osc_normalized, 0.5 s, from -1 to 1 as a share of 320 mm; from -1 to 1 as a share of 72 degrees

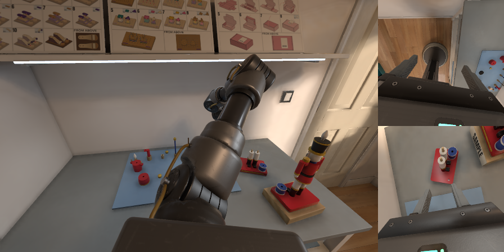R -141 -774 184, -47 -12 -87, -23 97 -1, 50. L 457 -24 504, 0 0 -100, 0 -100 0, 110. Base. Head -85 28. Camera 58 -91 636, 8 -88 -47, -100 -9 0

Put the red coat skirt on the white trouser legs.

[0.455, 0.087, 0.030, 0.033, -0.082, 0.207, -0.19, 0.000, 0.000, 0.000, 0.000, 0.000, 0.000, -1.00, 0.000, 0.000, 0.000, 0.000, 0.000]
